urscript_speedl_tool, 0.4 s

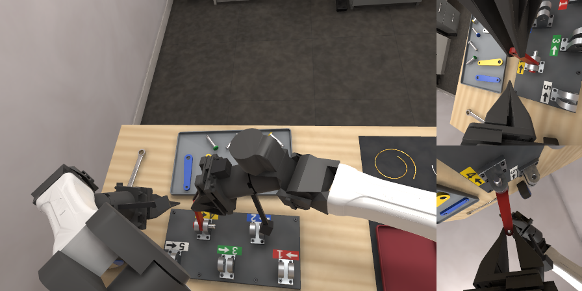R -136 599 212, -94 35 1, -11 -27 -96, 16. L -193 627 227, 48 80 34, -9 43 -90, 0. Camera 720, -14 86 49, 99 16 0

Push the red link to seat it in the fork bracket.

speedl(in_tool([0.000, 0.000, 0.000, 0.00, 0.00, 0.00]), a=5) # right
rq_move(212) # right
speedl(in_tool([0.075, 0.001, 0.056, -0.20, 0.51, -0.06]), a=5) # left
rq_move(255) # left
